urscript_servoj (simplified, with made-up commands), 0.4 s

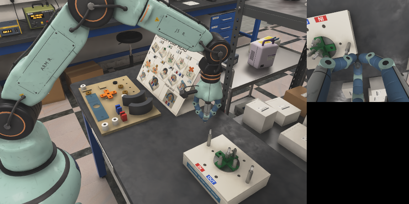R joints 36 33 83 4 60 -71, 460 -327 179, 0 0 -100, 83 55 1, 6, tips 0 -11 146, 9 5 146, -10 6 146. Torso joints 302. Base. Camera -112 -650 691, 58 58 -58, 70 -72 -3
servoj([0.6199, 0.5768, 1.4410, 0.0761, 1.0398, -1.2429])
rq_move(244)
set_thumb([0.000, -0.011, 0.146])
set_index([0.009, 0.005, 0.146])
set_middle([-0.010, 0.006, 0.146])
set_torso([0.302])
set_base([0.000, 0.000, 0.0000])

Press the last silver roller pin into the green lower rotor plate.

servoj([0.7401, 0.7167, 1.3101, 0.0861, 1.0387, -1.3540])
rq_move(255)
set_thumb([0.000, 0.002, 0.139])
set_index([-0.007, -0.004, 0.136])
set_middle([0.004, -0.004, 0.136])
set_base([0.000, 0.000, -0.0002])
